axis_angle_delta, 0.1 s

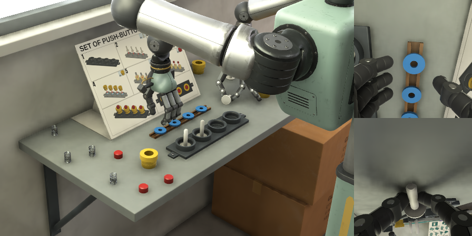R 518 -229 18, -30 62 -73, -92 -38 5, 8, tips 0 -14 146, 23 102 129, 0 13 148, -23 99 133. L 526 100 69, -3 0 -100, 100 0 -3, 50, tips 0 34 145, 23 -33 146, 0 -34 147, -23 -33 146. Base. Camera -557 1239 942, 58 -65 -49, -73 -68 3

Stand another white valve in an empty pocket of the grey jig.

right position: 0.0 0.0 0.0; gripper: 0.0; thumb: 0.0 0.5 -0.3; index: 0.0 -0.6 0.5; middle: 0.0 -0.9 -0.4; ring: 0.0 -0.3 0.3
left position: 0.0 0.0 0.0; thumb: 0.0 0.0 0.0; index: 0.0 0.0 0.0; middle: 0.0 -0.1 0.0; ring: 0.0 0.0 0.0
base: 0.0 0.0 0.0
